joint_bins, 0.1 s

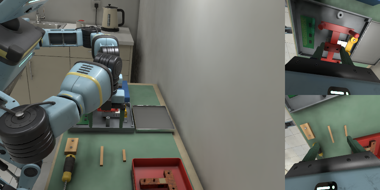R joints 116 49 -74 112 -88 102 -25, 479 -233 940, 0 1 -100, 100 -5 0, 90. L joints 123 13 -90 93 -87 91 -11, 489 3 902, 0 0 -100, 100 -1 0, 50. Torso joints 358. Base. Camera 466 -927 1393, 16 89 -43, 99 -14 9

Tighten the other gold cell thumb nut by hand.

128 129 128 129 128 128 126 210 127 127 127 128 126 127 129 92 128 128 128 128
